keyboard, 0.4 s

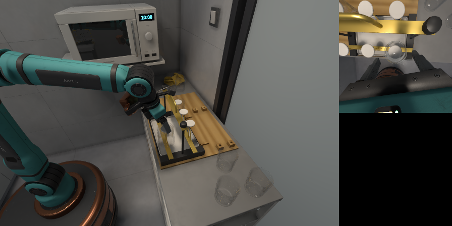R -43 441 481, 25 96 15, 52 0 -86, 88. Base. Camera 1420, -2 63 78, 100 3 0

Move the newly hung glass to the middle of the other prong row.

> d11 f35 w5 k1 e1 x1
